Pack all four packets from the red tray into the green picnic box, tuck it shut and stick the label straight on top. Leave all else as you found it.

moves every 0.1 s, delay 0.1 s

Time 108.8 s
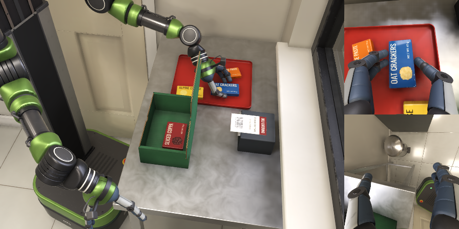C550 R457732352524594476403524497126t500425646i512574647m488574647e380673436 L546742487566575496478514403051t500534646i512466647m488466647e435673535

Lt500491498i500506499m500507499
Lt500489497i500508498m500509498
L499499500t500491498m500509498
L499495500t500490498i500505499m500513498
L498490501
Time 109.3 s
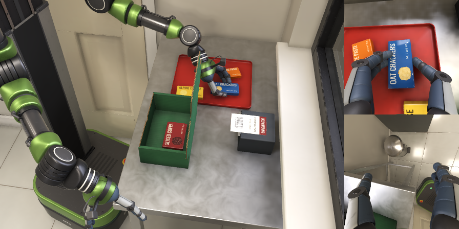C550 R457732352524594476403524497126t500425646i512574647m488574647e380673437 L545742487566575496478514403043t500530644i512474645m488465646e435673535

L493483503i500503500m500514498
L486477506
L474471511
L462469516500501500500
L450468521
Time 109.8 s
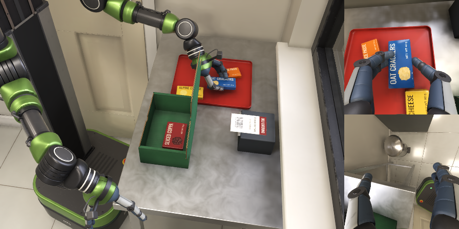C550 R458732352524594476403524497126t500425646i512574647m488574647e380673437 L539733489565576496478514403041t500529644i512477645m488466647e426673539

L443469523
L438471525500501500500
L438472524500502500500
L441474517
L447477507
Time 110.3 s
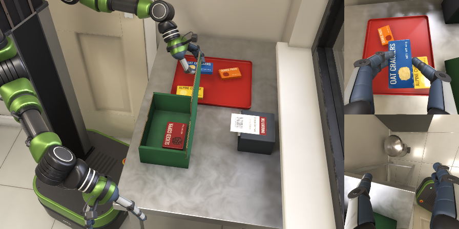C550 R457732352524594476403524497126t500425646i512574647m488574647e380673436 L518723497565576495476514404041t500529644i512477645m488466647e407670545

L456483489500501500500
L466488471500502500500
L475494453
L483497440
L487499432499502500500
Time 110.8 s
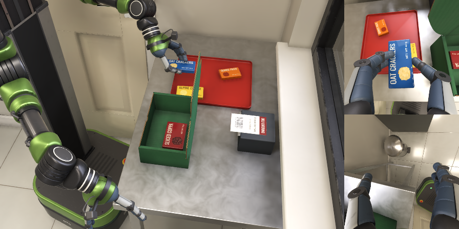C550 R457732352524594476403524497126t500425646i512574647m488574647e380673436 L503717489565576494475514404041t500529644i512477645m488466647e398666556

L488500428
L488500427499502500500
L488500427
L488501428500502500500
L488503430
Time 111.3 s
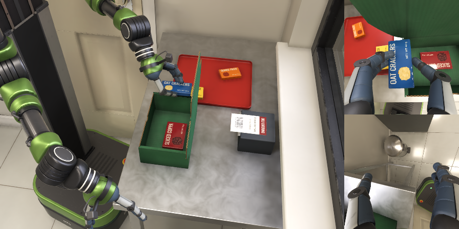C550 R458732352524594476403524497126t500425646i512574647m488574647e380673436 L499718458565575493473514405041t500529644i512477645m488466647e420672552

L490509437
L492517445
L496527457499501500500
L498534468
L500537478
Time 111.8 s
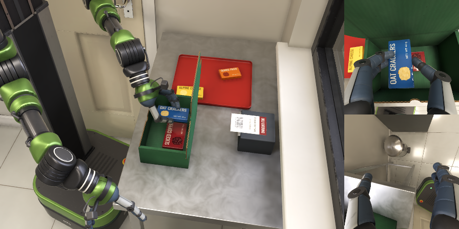C550 R457732351524594476403524497126t500425646i512574647m488574647e380673436 L496725437566575492472514405041t500529644i512477645m488466647e429673537

L500536485t500492499i500501500m500515497
L500531491
L500525496
L500517499
L499511500
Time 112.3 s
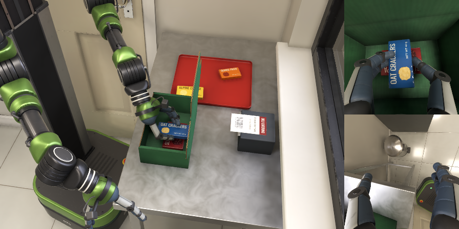C550 R457732351524594476403524497126t500425646i512574647m488574647e380673437 L496737432565575491471514405040t500530645i512478645m488466647e432673531

hold
L499502501
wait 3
L500498501t500493499m500511498
L500497501t500498500m500504500
L499493501t500501500i500499500m500499500
